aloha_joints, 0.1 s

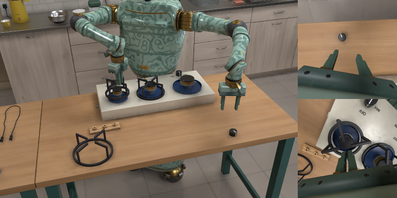R joints 105 10 -103 88 -109 95 -34, 462 -1 167, 0 -1 -100, -99 14 0, 7. L joints 113 70 -122 69 130 -92 45, 470 565 143, 0 -2 -100, 36 -93 2, 52. Torso joints 355. Base. Camera 1698 717 947, -77 -35 -53, -39 92 -4
[1.979, 1.213, -2.135, 1.208, 2.275, -1.609, 0.780, 0.47, 1.834, 0.175, -1.800, 1.544, -1.905, 1.656, -0.592, 0.06, 0.355, 0.000, 0.000, 0.000]

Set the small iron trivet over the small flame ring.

[1.815, 1.144, -2.114, 1.028, 2.286, -1.473, 0.660, 0.47, 1.837, 0.175, -1.802, 1.544, -1.904, 1.660, -0.595, 0.00, 0.355, 0.000, 0.000, 0.000]
